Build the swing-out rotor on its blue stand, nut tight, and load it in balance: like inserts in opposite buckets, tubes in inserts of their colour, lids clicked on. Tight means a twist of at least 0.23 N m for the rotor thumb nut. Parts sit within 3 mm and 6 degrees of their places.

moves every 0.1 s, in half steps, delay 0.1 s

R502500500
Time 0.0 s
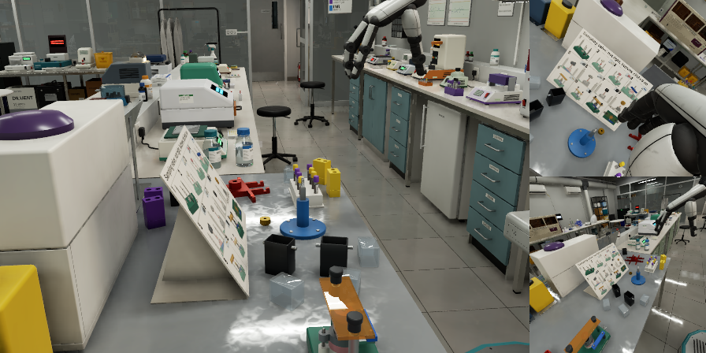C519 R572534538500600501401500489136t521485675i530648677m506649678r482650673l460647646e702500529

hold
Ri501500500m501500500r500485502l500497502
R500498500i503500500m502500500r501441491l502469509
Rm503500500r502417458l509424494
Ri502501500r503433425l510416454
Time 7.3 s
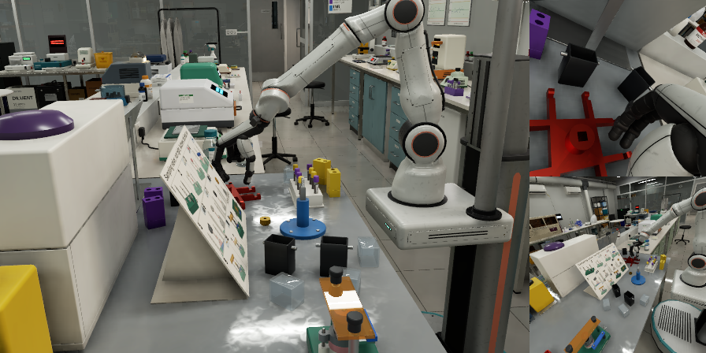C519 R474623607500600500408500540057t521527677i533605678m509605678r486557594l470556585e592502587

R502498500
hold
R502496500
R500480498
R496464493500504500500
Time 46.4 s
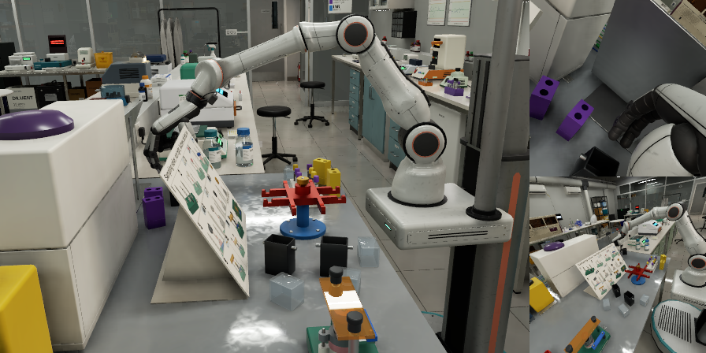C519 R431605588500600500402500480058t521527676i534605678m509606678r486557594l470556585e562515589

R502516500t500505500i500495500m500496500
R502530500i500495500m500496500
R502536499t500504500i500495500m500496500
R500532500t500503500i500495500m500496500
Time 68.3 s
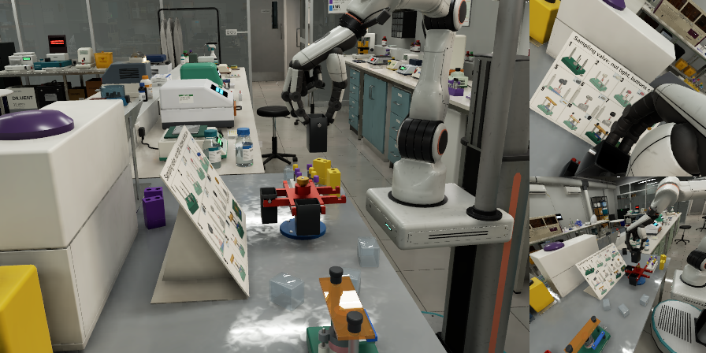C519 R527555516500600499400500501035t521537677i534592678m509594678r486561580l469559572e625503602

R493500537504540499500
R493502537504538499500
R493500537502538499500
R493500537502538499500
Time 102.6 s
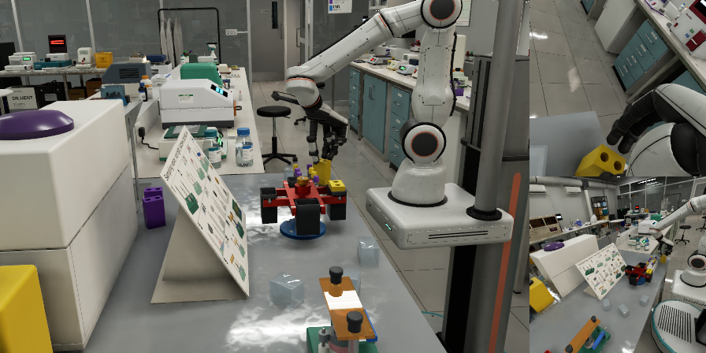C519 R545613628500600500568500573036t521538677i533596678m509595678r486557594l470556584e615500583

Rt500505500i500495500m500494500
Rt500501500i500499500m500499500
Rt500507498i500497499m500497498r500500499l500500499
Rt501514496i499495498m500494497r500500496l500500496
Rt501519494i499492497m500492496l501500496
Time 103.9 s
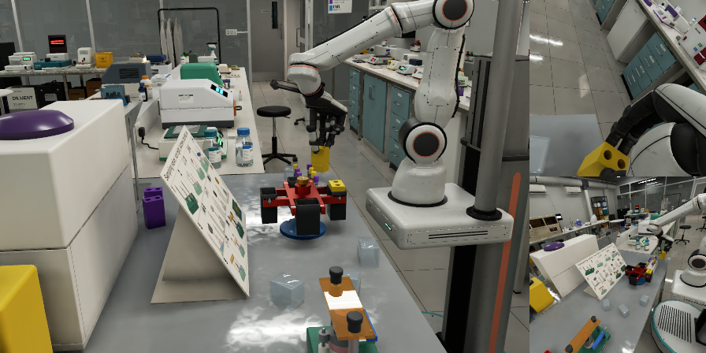C519 R541597621500600500555500584028t521542676i534591678m509591678r486558583l470558575e627501583

R473414448500462500500
R474414446498460500500r500502499l500501499
R475416449498460500500
R475418449498462500500
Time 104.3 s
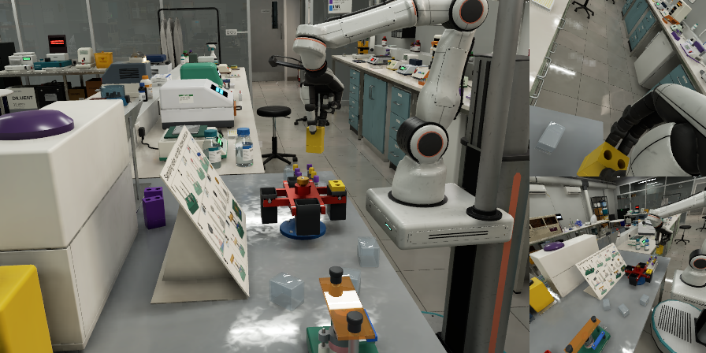C519 R536581611500600501532499595028t521542676i534591678m509591678r486559580l469559573e633503586

R475430449498462500500
R474442446498460500500
R474460446498460500500
R474478446498462501500
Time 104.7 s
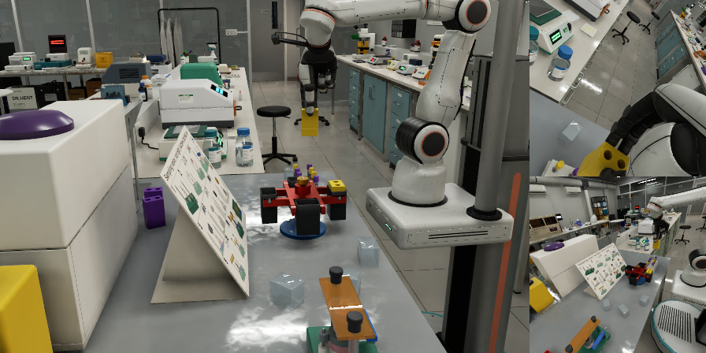C519 R531565600500600501503499600028t521542676i534591678m509591678r486560580l469559572e635503590

R473492448498462501500
R475498449498462501500
R475500449498462501500
R476500447498462501500
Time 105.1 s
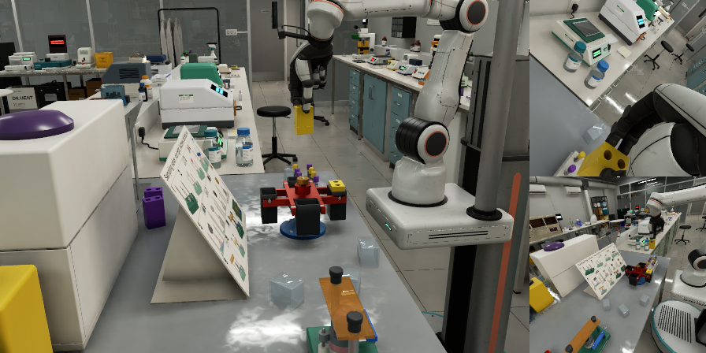C519 R526562588500600501475499597028t521542676i534591678m509591678r486560580l469559572e635504593

R476500447498460501500
R475500449498460501500
R475500449498462501500
R474500446496462501500
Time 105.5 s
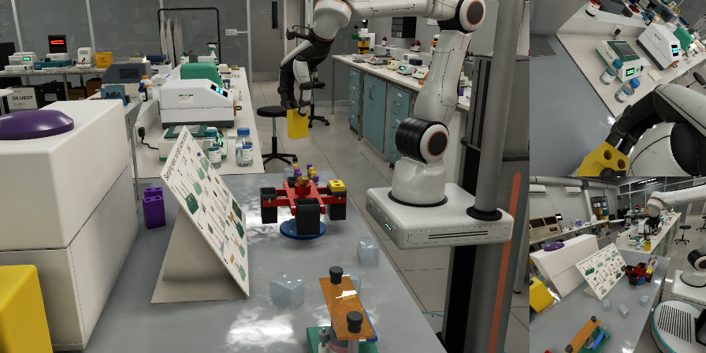C519 R520563577501600501448499586028t521542676i534591678m509591678r486560580l469559572e634504595

R473500448496462501500
R473502448498460501500
R475510449497460503500
R475518449497462503500
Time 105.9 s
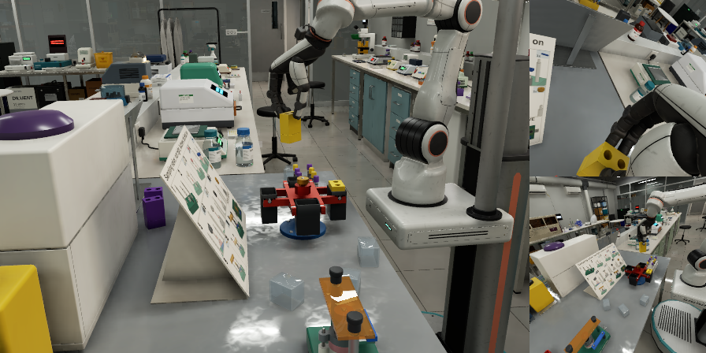C519 R514563564501600501424500564028t521542676i534591678m509591678r486560580l469559572e632503596

R475526449498462501500
R476532447498462501500
R475536449497460503500
R475536449495462503500
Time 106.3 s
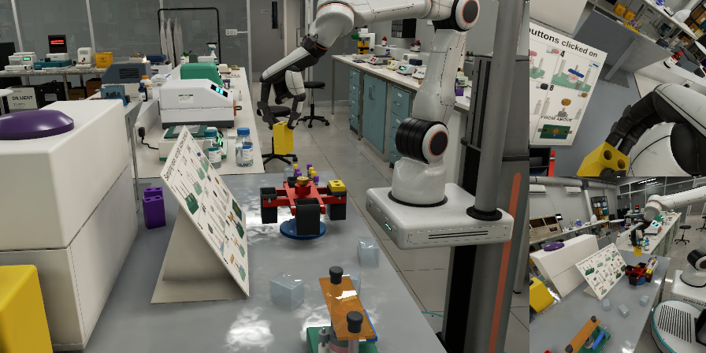C519 R509568554501600502410500543028t521542676i534591678m509591678r486560580l469559572e630503595

R475538449496462501500
R475536449498462501500
R475536451497462503500
R476532453495466503500
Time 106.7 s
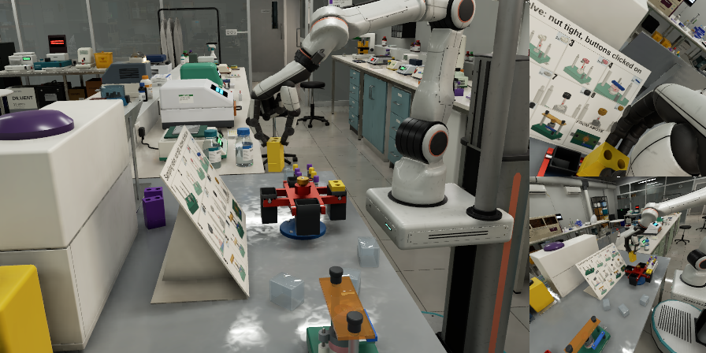C519 R504576542501600502401501516028t521542676i534591678m509591678r486560580l469559572e626502593

R482526465496474501500
R487518476496480501500
R493510488
hold
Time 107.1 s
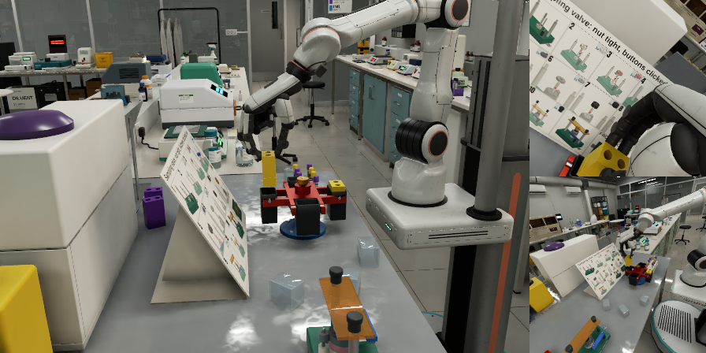C519 R500582534501600501400501494028t521542676i534591678m509591678r486560580l469559572e621501590

R501500502498500501500
hold
R501500502500500502500
R502508500501498504500
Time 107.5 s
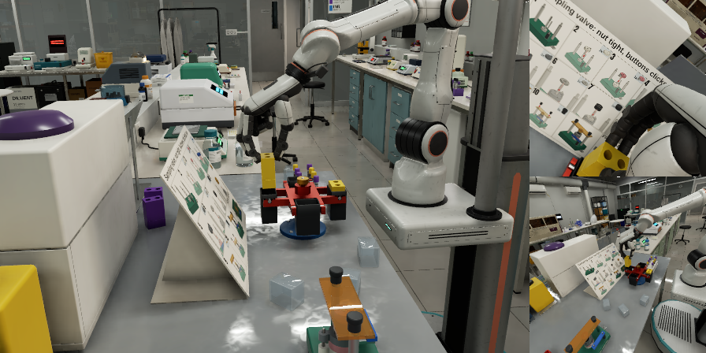C519 R500582533500600500400500493028t521542676i534591678m509591678r486560580l469559572e622501590

R504516501501498504500
R504518501501498504500
R502514500
R500512500
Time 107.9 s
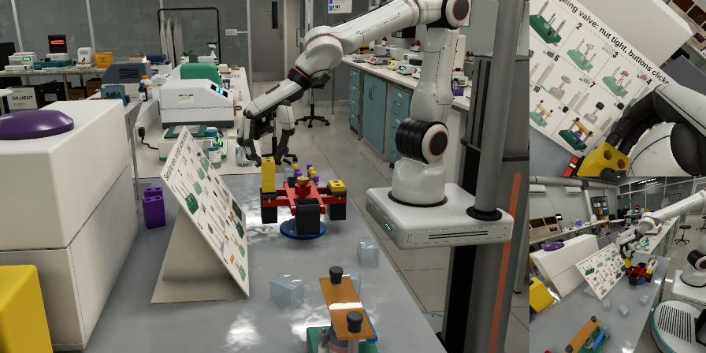C519 R500586533497600501400497492028t521542676i534591678m509591678r486560580l469559572e622501590

R500510502
R501506502
hold
hold
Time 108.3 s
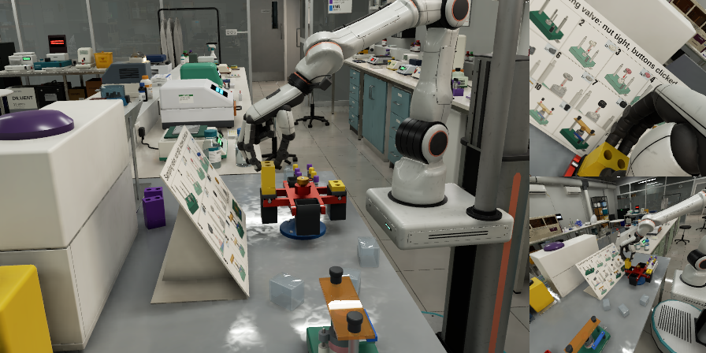C519 R500588533497600501400497492028t521542676i534591678m509591678r486560580l469559572e622501590

hold
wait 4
R501518502t502517496i499490497r499501499
R501538502
R500552502
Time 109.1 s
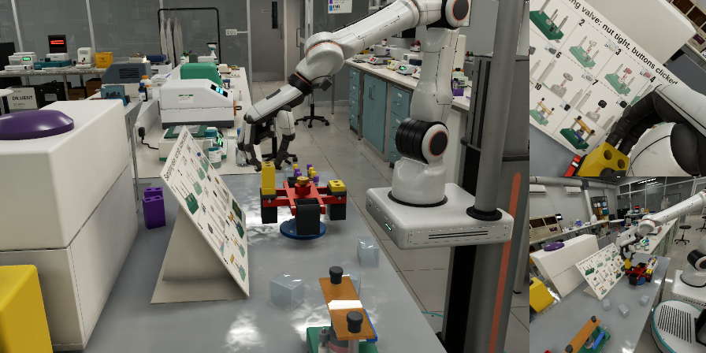C519 R500589533497600501400497492028t521542676i534591678m509591678r486560580l469560572e622501590

R500554502
R501544502
R501526502
R501512502
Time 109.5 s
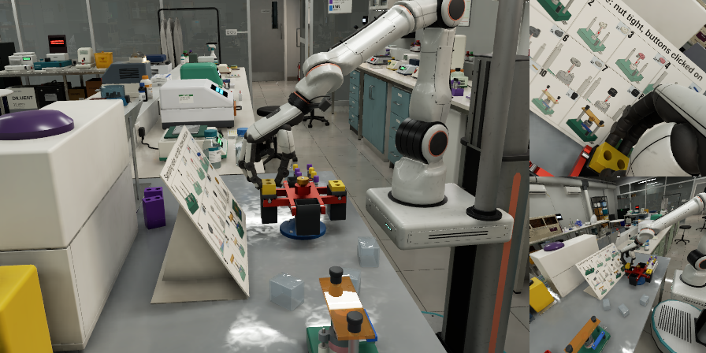C519 R500600533497600501400497492028t521542677i534590678m509590678r485561579l469560572e618500588

hold
hold
hold
Rt502513497i499494498m500493497
Rt501504499i500498499m500498499
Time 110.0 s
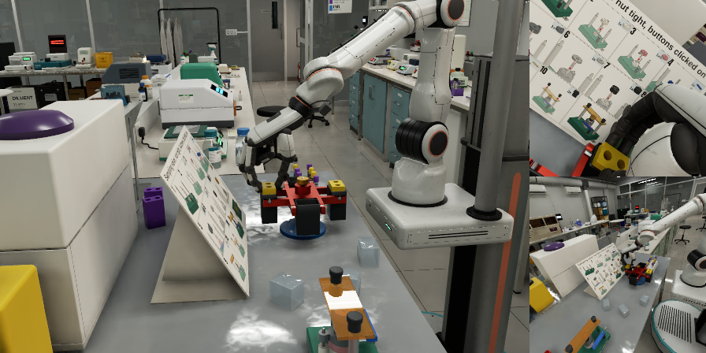C519 R500602533497600501400497491028t521542677i534590678m509590678r485561579l469560572e618500588

R500498500t500499500i500501500m500501500
Rt500499500i500501500m500501500
Rt500499500i500502500m500502500
Rt500498500i500502500m500502500
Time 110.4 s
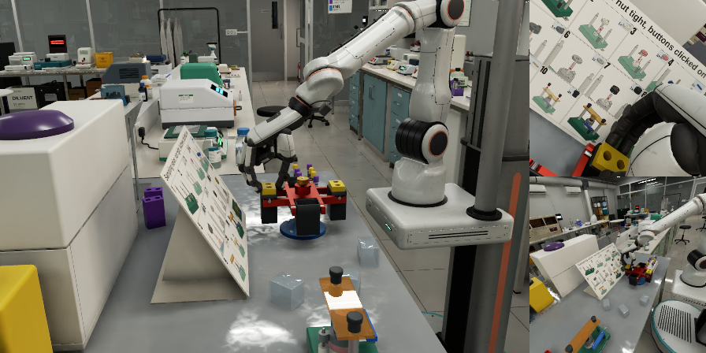C519 R500602533497600501400497492031t522539677i534592678m509592678r485561579l469560572e618500588

Rt500495500i500505500m500506500r500499502l500499502
R501498502t500496500
Rr500497508l501497507
R501494502t500499500i500502501r500498506l502496506
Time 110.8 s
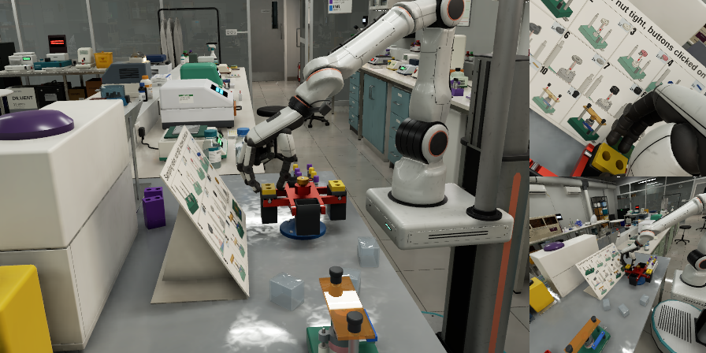C519 R500602533497600501400497492041t521535677i534597678m509597678r485560581l468559574e618500588

R499474504t500494500i500507501m500506500l501498507
R497452512t500488500i500512500m500512500r500500503l501500505
R493442539499500498500r500500503
R485446570r500500503l501500503
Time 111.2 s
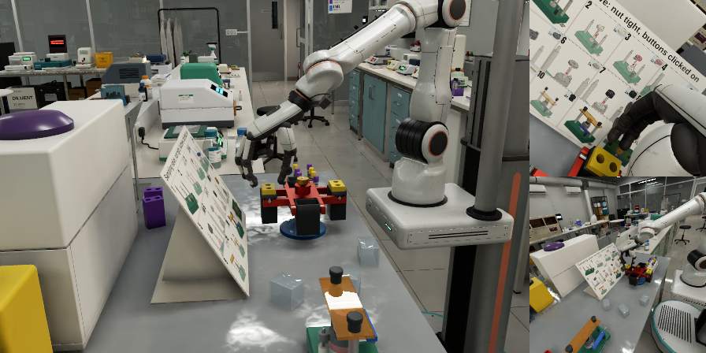C519 R499597534497600501400497492054t521529677i534604679m509604678r486558588l469555582e620501589

R480472592496498499500r500500503
R475496603496498499500r500500503
R473510611
R471512610498500500500
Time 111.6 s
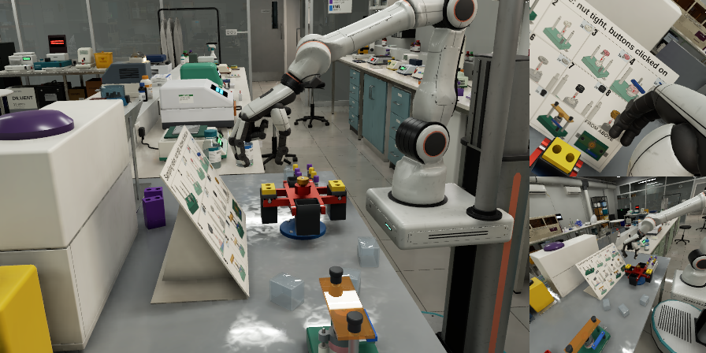C519 R495590555498600498400498490066t521523677i534610678m509610678r486558593l470555585e626501587

R464516608498498500500
R451518599498498500500
R430518584498500500500r500499501
R414520568498500501500
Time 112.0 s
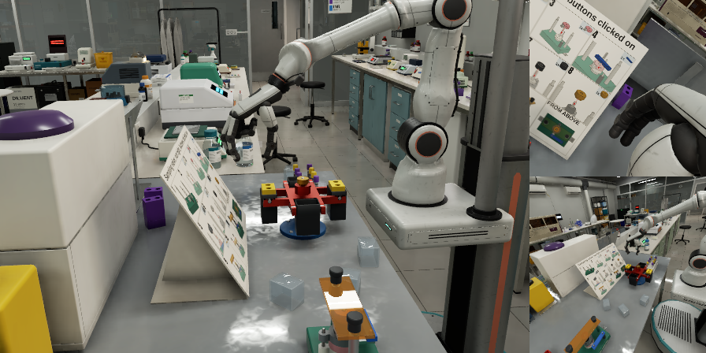C519 R486594577500600494401499489066t521523677i534610678m509610678r486558593l470555585e614500584

R405522553496498501500
R399524542496498501500
R394522522496498501500
R393520501498498501500
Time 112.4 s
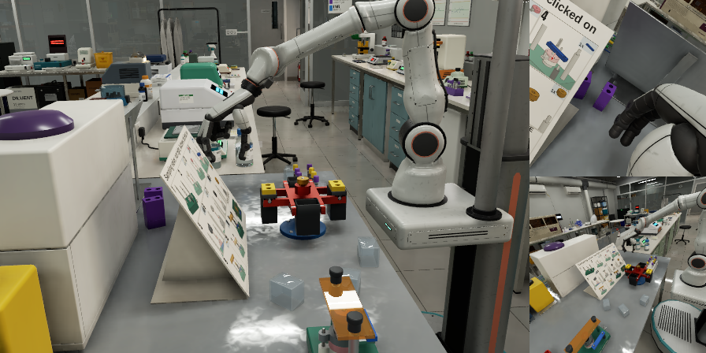C519 R468598587501600491401500488066t521523677i534610678m509610678r486557594l470555585e596501586

R399516476498498501500
R402514454497500503500
R405512440497500503500
R408512437497500503500
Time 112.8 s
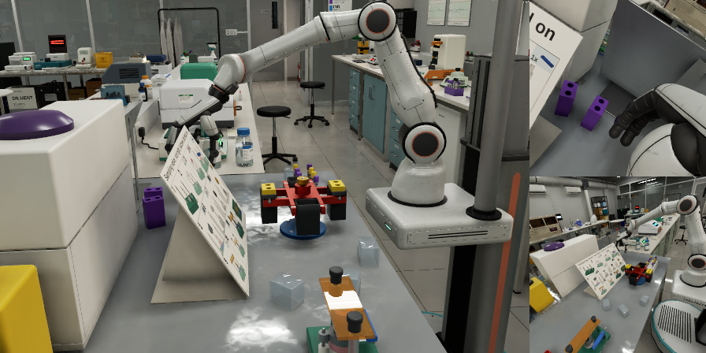C519 R445602584503599488401501486066t521523677i534610678m509610678r486557594l470555585e574508589

R411510435497498503500
R418508439497498503500
R434506449
R454504462
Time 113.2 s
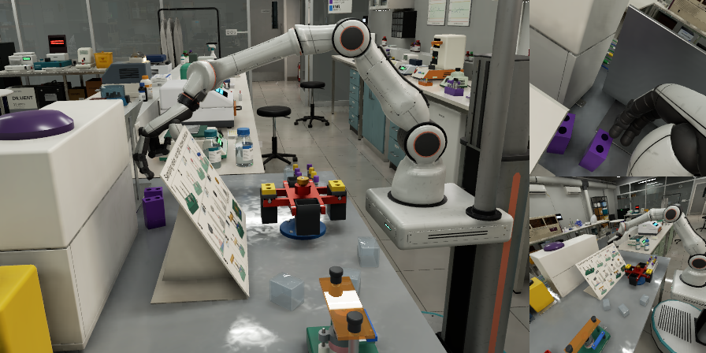C519 R425605571504599486401502485066t521523677i534610678m509610678r486557594l470555585e556519586

R477502478
R497500489497500503500
R503496495
R502496499
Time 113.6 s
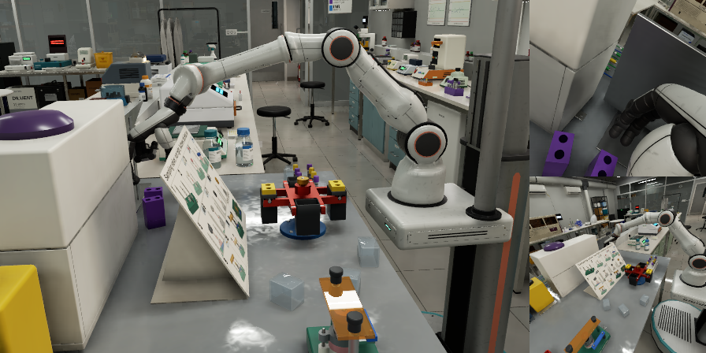C519 R419606566503599485401500485066t521523677i534610678m509610678r486557594l470555585e551523585

R500500498t500503500i500497500m500497500
R502514500t500505500i500495500m500494500
R501528502t500505500i500495500
R501534502500498500500t500505500i500495500m500494500
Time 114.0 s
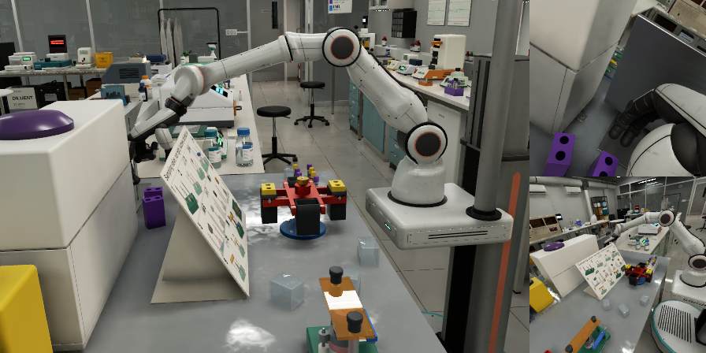C519 R419607566502599485401500485061t521525677i534607678m509607678r486557594l470555585e551523585

R502528500t500504500i500495500m500494500
R504520501t500504500i500495500m500494500
R504510501t500504500i500495500m500494500
R502502500t499500500i500495500m500499500
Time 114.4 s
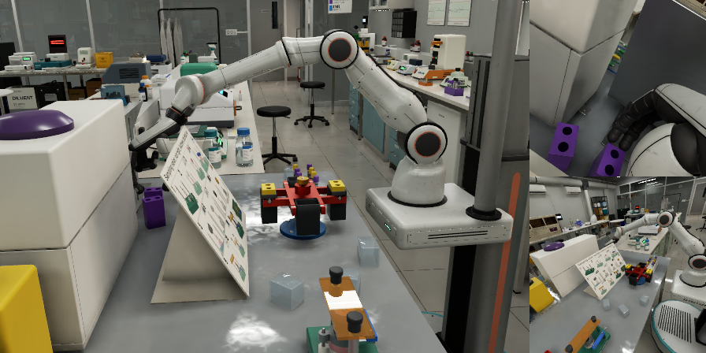C519 R419613566502599485401500484048t522531677i534600678m509599678r486557594l470555585e550525585

Rt500501500i499500500m500499500
Rt500508498i499498499m500496498r500501498l500500498
R502500500t501516497i499495499m500493498r500500496l501500496
Rt501519496i499492498m499491497r500500496
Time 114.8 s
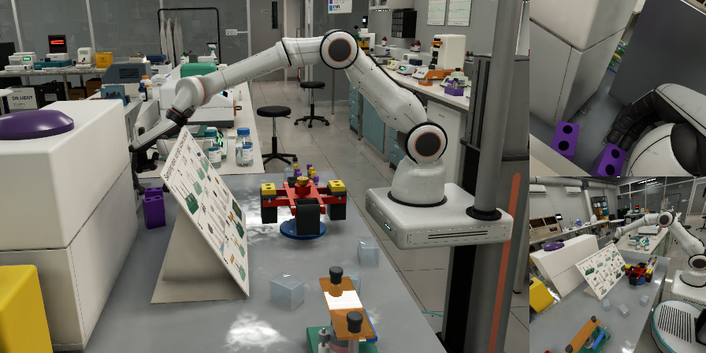C519 R419614566502599485401500484046t521531677i533599678m509598678r486557593l470555584e549525585

Rr500500496l501501496
Rt501518496i499492498m499490497r500500496l501501496
R502496500r500501496
R506484501500504500500m500491497r500501496l500501497
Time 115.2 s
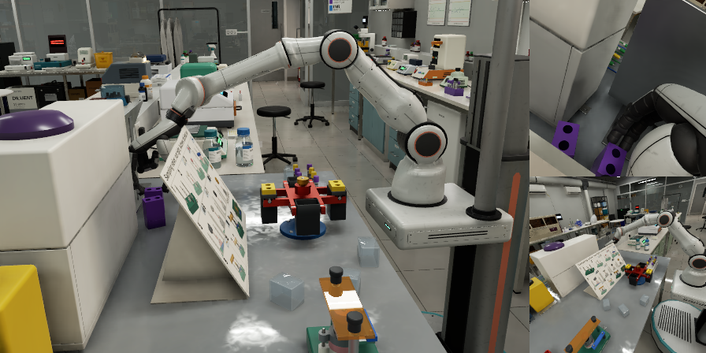C519 R419614566502599485401500484044t521533676i533598678m508597678r486557587l470556578e550525585

R511464505502508500500r500501496l500501497
R520446509502516499500
R534442514503528495500r500501496l500501497
R543448519505534495500
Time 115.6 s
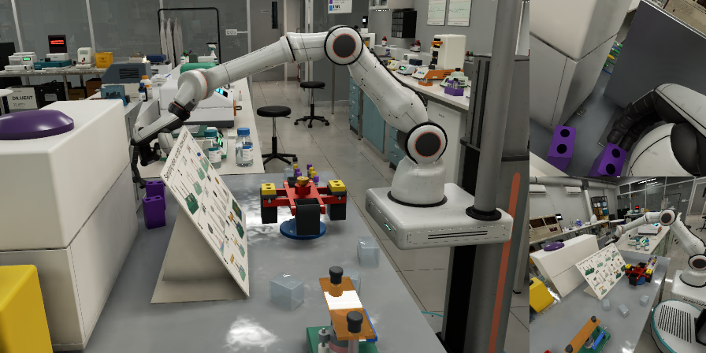C519 R421608567501599485400500491044t521533676i533598678m509597678r486558583l470558575e553521584

R545452519505536495500
R545454519506536493500r499502499l500501499
R545454519506538493500
R545454519508538494500
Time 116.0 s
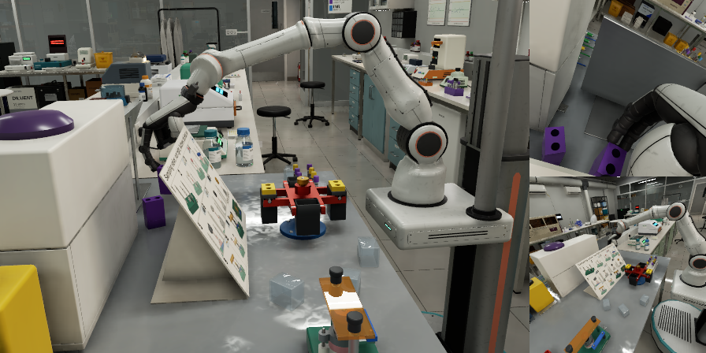C519 R430597571501599487402503517044t521533676i533598678m509597678r486559580l469559573e564513582

R545454519508536494500r500502499
R546454521506536493500
R546452521505538495500
R547454520507538496500
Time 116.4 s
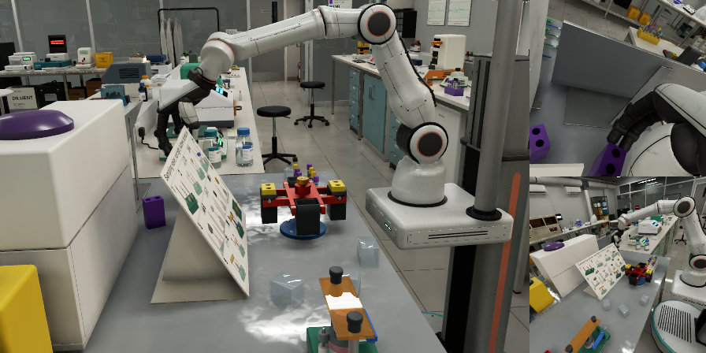C519 R439588576501599490410505544044t521533676i533598678m509597678r486561579l469559572e573508581

R545456517506536493500
R544464515506536493500
R544470513505538495500
R546480507505538495500
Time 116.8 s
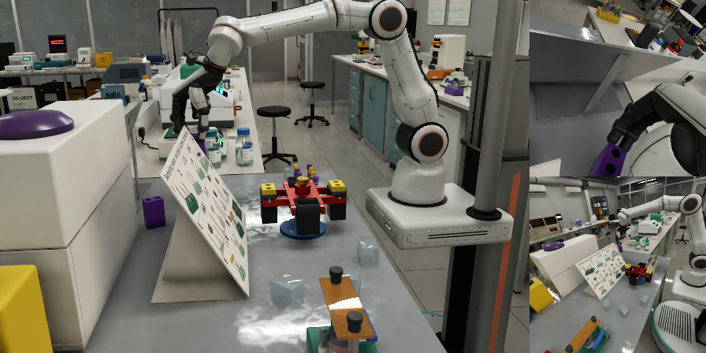C519 R449579579500600493427505568044t521533676i533598678m509597678r486561579l469559572e579506579

R545488501505538495500
R544496498505536495500
R542500496505536495500
R542500496505538495500
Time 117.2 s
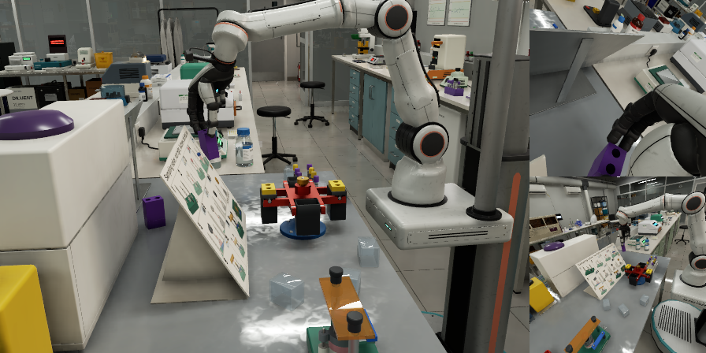C519 R459576580499600496452503588044t521533676i533598678m509597678r486561579l469559572e581505577

R542500496505538495500
R544500496503538495500
R544500496503538497500
R542500496503536497500
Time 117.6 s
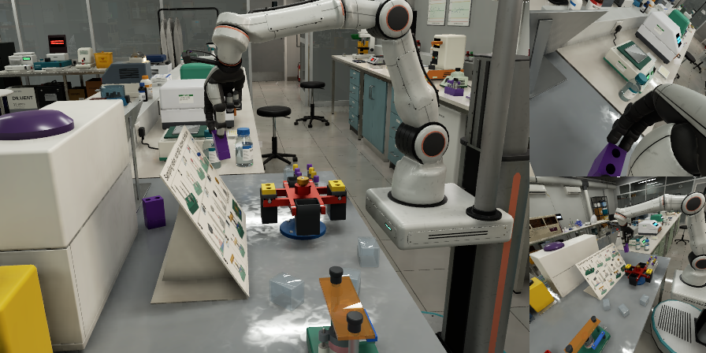C519 R468576579499600499479501598044t521533676i533598678m509597678r486561579l469559572e580506575

R544500496505536497500
R544500496505538497500
R544500496503538497500
R542500496502538499500
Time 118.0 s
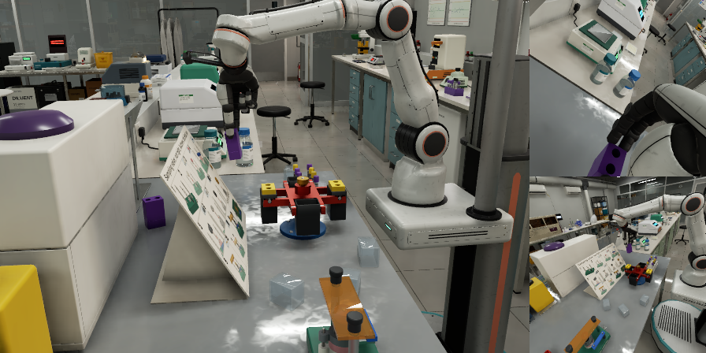C519 R477576578499600502507498600044t521533676i533598678m509597678r486561579l469559572e579506574

R542500496502538499500
R544500496502538499500
R544500496504538499500
R543502494504538499500
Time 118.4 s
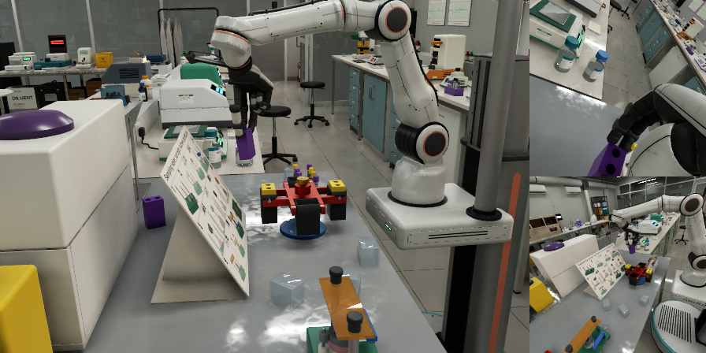C519 R485576577498600504531497595044t521533676i533598678m509597678r486561579l469559572e579507573

R542504488502540499500
R541506483502538499500
R542506479502538499500
R541508475502538500500
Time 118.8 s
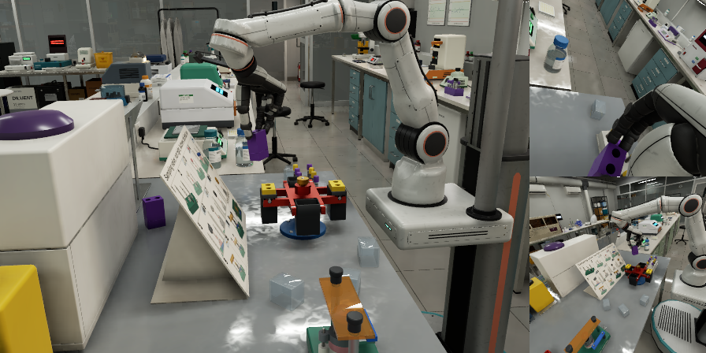C519 R493576575498600507556495582044t521533676i533598678m509597678r486561579l469559572e578507573

R541510473502538500500
R541510473502538500500
R541510473502538500500
R541510473501540502500
